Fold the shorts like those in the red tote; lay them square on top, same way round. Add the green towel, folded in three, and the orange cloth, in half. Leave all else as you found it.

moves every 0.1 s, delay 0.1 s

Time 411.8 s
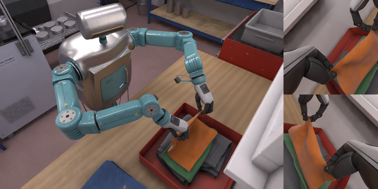C548 R537669343512599496596488473000t516541623i516557625m504555624e437635337 L569666373506599490451512586000t514458623i517443625m504445624e559633471

hold
hold
hold
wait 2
R505506495500499500500 L506504496500501500500
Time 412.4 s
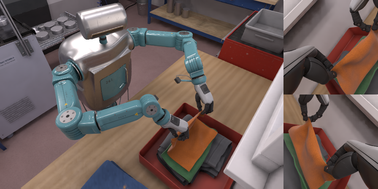C548 R537669343511599496596488473000t516541623i516557625m504555624e437635338 L569666373506599490451511586000t514458623i517443625m504445624e559633471

R510512491501498501500 L511508491501502500500
R512515489501498501500 L514512488501502500500
R512514489500498501500e511503505 L513512488501502500500
R511514489500498501500 L512512490501502500500
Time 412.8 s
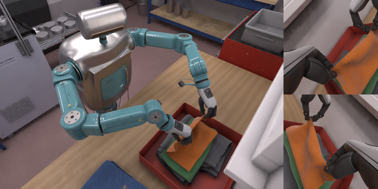C548 R541674339511599498596489476000t516541623i516557625m504555624e440637339 L573670370506599491453510588000t514458623i517443625m504445624e558635468

R511514490500497501500 L511512490501502501500
R511516490500497501500 L512514490501502501500
R511515491500498501500 L511514491500503500500
R510515491500498501500 L510514492500502500500
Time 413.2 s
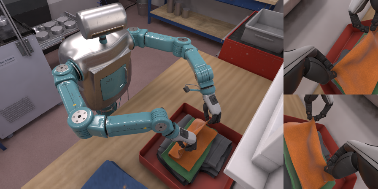C548 R545680335509600498597491479000t516541623i516557625m504555624e445640341 L578675365504600493456508589000t514458623i517443625m504445624e556637463

R509514492500498501500 L509513493501501500500
R509513492500498501500 L508513493501501500500
R508513492500498501500 L508512493501501500500
R507512494500498500500 L507511494500501500500
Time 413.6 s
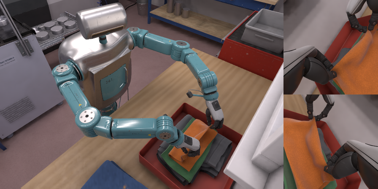C548 R549686332507600499598493482000t517541623i516557625m504555624e450643344 L581681362504600494458507590000t514458623i517443625m504445624e553640458

R505511495 L506511495500501500500
R504511495499499500500 L505510496500501500500
R504509496 L504509496500501500500
R503506498500499500500 L503505498
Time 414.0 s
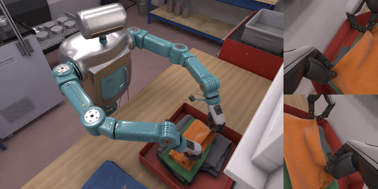C548 R551691329507600499599493484000t517541623i516557625m504555624e453646346 L583685360503600495459506591000t515458623i517443625m504445624e550643454

R501502499
L500500500
hold
hold
hold
